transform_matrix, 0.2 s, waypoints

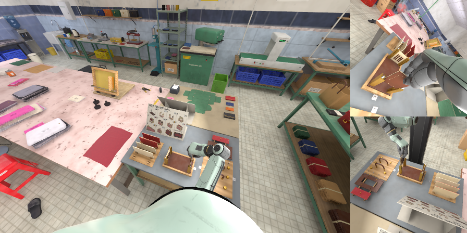R 511 64 214, 20 8 -98, 5 99 9, 0, tips 20 46 150, 32 63 151, 8 66 150, -13 52 67. Base. Head 23 46. Camera 105 31 1009, 64 27 -72, 39 -92 0
matrix: -0.979 0.052 0.199 0.511 0.069 0.994 0.081 0.064 -0.194 0.093 -0.977 0.214; gripper: 0.000; thumb: 0.020 0.046 0.150; index: 0.032 0.063 0.151; middle: 0.008 0.066 0.150; ring: -0.013 0.052 0.067
base: 0.000 0.000 0.000
head: 0.401 0.798

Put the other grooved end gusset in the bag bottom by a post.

matrix: -0.974 0.050 0.220 0.507 0.071 0.994 0.085 0.064 -0.214 0.099 -0.972 0.193; gripper: 0.001; thumb: 0.026 0.065 0.143; index: 0.029 0.054 0.147; middle: 0.007 0.057 0.146
